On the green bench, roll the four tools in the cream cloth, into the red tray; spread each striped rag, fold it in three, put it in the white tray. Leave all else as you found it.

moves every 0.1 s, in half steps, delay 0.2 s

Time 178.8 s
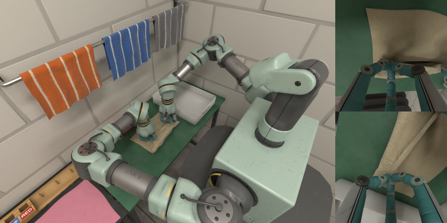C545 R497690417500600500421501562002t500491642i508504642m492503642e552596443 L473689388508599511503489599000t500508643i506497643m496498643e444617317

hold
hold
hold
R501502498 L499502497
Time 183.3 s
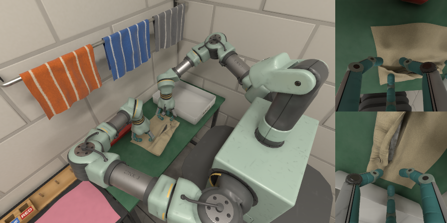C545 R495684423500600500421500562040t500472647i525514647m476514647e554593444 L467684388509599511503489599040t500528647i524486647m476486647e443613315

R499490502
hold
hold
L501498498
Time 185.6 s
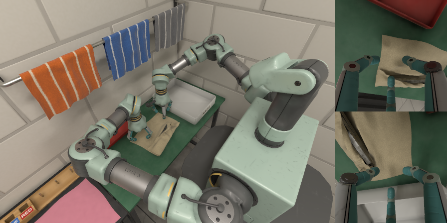C545 R489683429500600500486500599058t500463647i532518647m468518647e552594443 L462683390501600510477491597056t500536647i531482647m469482647e444611317

R491498505500540500500 L493500501498484504500
R491498505500540500500 L493498501498484504500
R492496503502542501500 L493498501498486504500
R492496503502542501500 L493498501498486504500
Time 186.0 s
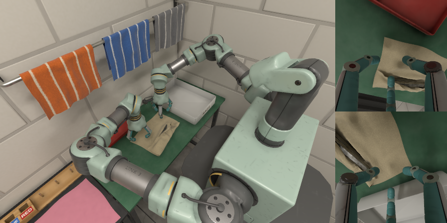C545 R487683430500600500511500599058t500463647i532518647m468518647e551595442 L460683390498600508469492595056t500536647i531482647m469482647e444611319

R491496505502542501500 L495500502499486502500
R493498506500542500500 L495500502499484502500
R493498506500542500500 L495500502499484502500
R494498504500542500500 L495498502498486504500
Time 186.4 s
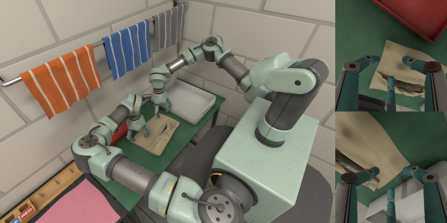C545 R485683431500600500538500592058t500463647i532518647m468518647e550596442 L458684391496600507459492591056t500536647i531482647m469482647e445611320

R492496503499540502500 L495498502498486504500
R492498503499540502500 L494498504498486504500
R493498501500540500500 L494498504498484504500
R495500502500542500500 L494500504499484502500
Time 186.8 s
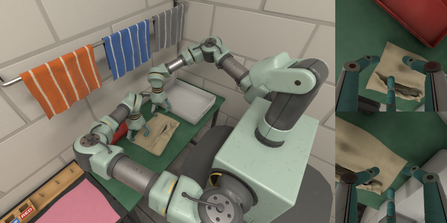C545 R484683432500600500557500582058t500463647i532518647m468518647e549597442 L457684392494600505453492588056t500536647i531482647m469482647e446611321

R493500501502542501500 L494500504501486503500
R493500501502542501500 L495502502502486501500
R493500501500540500500 L495500502504486502500
R493500501500540500500 L495502502504484502500
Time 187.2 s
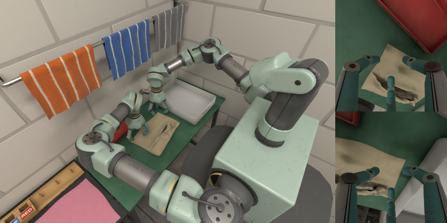C545 R483683433500600500576500565058t500463647i532518647m468518647e548598442 L456684393492600504445492583056t500536647i531482647m469482647e446611322

R494500500500542500500 L494502504504484502500
R494500500500542500500 L494502504504486502500
R494502500500542500500 L494502504502486501500
R493502501500540500500 L495504502502486501500
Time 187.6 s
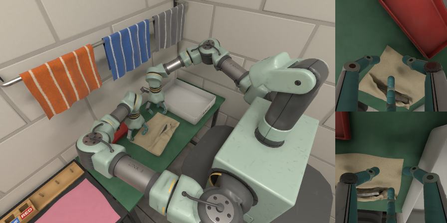C545 R481684434500600500589500545058t500463647i532518647m468518647e547599441 L455685394491599505438490577056t500536647i531482647m469482647e446612323

R492504499502540501500 L494506504504486502500
R492502499502542501500 L494506504504484502500
R492504499500542500500 L494504504504484502500
R491502501500542500500 L495504502504484502500
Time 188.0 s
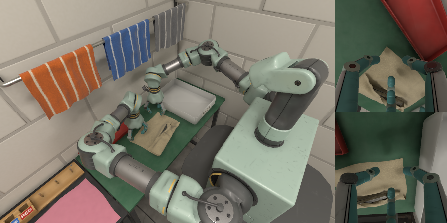C545 R480685434500600500598500522058t500463647i532518647m468518647e546600440 L454686395490599506432488572056t500536647i531482647m469482647e447614323

R493504501500540500500 L495506502504486502500
R491504501500540500500 L494506504504486502500
R494504500500542500500 L494506504502486501500
R492506499500542500500 L496506505502486501500
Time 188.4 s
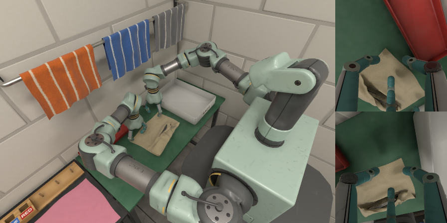C545 R478686435500600500600500497058t500463647i532518647m468518647e544602440 L452687396488599507425487565056t500536647i531482647m469482647e447615323

R493506501501542503500 L496508505502484501500
R490508502501542503500 L496508505504484502500
R490508502503540503500 L496508505504484502500
R490514502503540503500 L494506504504486502500
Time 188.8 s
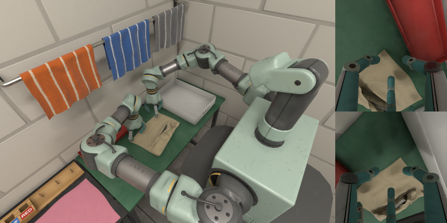C545 R476687435499600500595501469058t500463647i532518647m468518647e543603439 L451689397487599507419485557056t500536647i531482647m469482647e448617324

R490516502502540505500 L494506504504486502500
R491518501502538505500 L496506505504486502500
R491516501502532505500 L498506506502488501500
R494514500503526503500 L498506504502492501500
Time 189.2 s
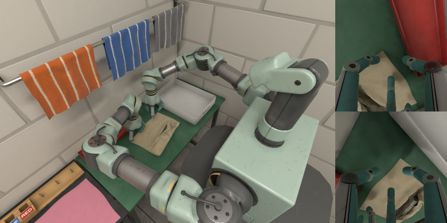C545 R474690436497600502585503447058t500463647i532518647m468518647e542606439 L450691398486599508415484549056t500536647i531482647m469482647e448618325

R496510500503518503500 L497502501502494501500
hold
L499498497
hold
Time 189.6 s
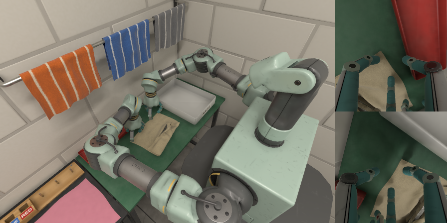C545 R473693436496600503578505437058t500463647i532518647m468518647e541608439 L449692399485599508413483546056t500536647i531482647m469482647e448619325

hold
hold
hold
R503496497
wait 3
R503502499 L504500500
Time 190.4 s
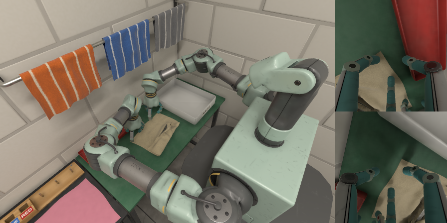C545 R473693436496600504577506437058t500463647i532518647m468518647e542608439 L449692399485599508413483545056t500536647i531482647m469482647e448620325

R503506497 L506504500
R503510497 L508508501
R503510497 L506510500
R502510496 L504512500
R502508496 L503510499
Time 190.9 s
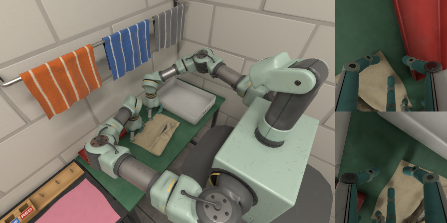C545 R473694436496600504577506437058t500463647i532518647m468518647e542609439 L450693399485599508413483545056t500536647i531482647m469482647e449621326

R501506498 L502506496
L502502496
hold
hold
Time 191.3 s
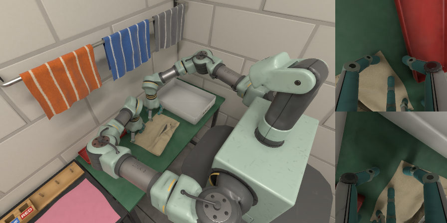C545 R473696436496600504577506437058t500463647i532518647m468518647e541610439 L450695400485599508413483545056t500536647i531482647m469482647e449622326

Ri499500500 L501498498
L501500498
R502500496 L501502498
R502502496 L501504498
Rm501500500
R501502498 L501502498i501499500
Rt500501500i498500500m501500500 Lt500499500i500499500
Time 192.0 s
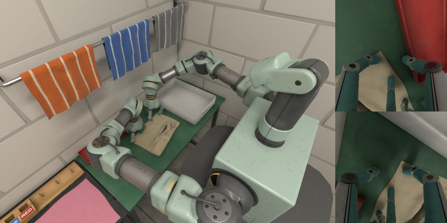C545 R473696436496600504577506437057t500463647i532518647m468518647e541610438 L450695400485599508413483545056t500536647i531482646m469482646e449622326

R501504498t500505499i494497499m505497499 Lt500496499i495502499m505503499
R502504496t500503500i497499500m503499500 L503504499t500497500i498501500m503502500
Rt500506499i493496498m508496498 Lt500496499i495503499m506503499
R503502497t500502500i499500500m502499500 L504502500t500490497i488507496m513507496
